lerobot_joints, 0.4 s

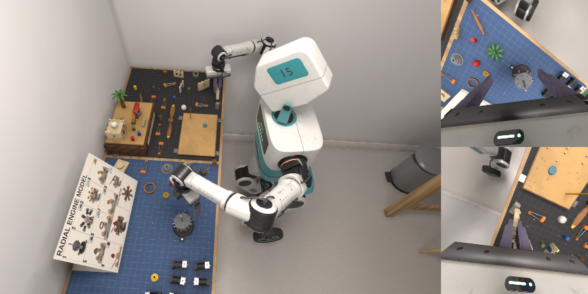R joints 118 99 -106 126 -87 102 -69, 295 -434 110, 1 -1 -100, 99 12 1, 9. L joints 132 38 -133 95 -58 76 -104, 481 240 167, 0 0 -100, -59 81 0, 128. Torso joints 301. Base. Camera 426 680 1314, -8 -52 -85, -100 9 4
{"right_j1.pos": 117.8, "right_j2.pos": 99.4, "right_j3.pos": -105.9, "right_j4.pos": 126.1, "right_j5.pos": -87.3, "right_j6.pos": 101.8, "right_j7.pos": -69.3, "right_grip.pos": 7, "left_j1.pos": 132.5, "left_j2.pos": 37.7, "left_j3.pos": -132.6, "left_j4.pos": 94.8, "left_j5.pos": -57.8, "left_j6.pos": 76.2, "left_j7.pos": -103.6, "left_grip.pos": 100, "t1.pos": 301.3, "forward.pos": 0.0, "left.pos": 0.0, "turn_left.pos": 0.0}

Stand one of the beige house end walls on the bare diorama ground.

{"right_j1.pos": 113.6, "right_j2.pos": 81.8, "right_j3.pos": -105.7, "right_j4.pos": 128.5, "right_j5.pos": -82.8, "right_j6.pos": 93.6, "right_j7.pos": -75.1, "right_grip.pos": 0, "left_j1.pos": 132.5, "left_j2.pos": 37.7, "left_j3.pos": -132.6, "left_j4.pos": 94.8, "left_j5.pos": -57.8, "left_j6.pos": 76.2, "left_j7.pos": -103.6, "left_grip.pos": 100, "t1.pos": 301.3, "forward.pos": -0.1, "left.pos": 0.0, "turn_left.pos": 0.0}
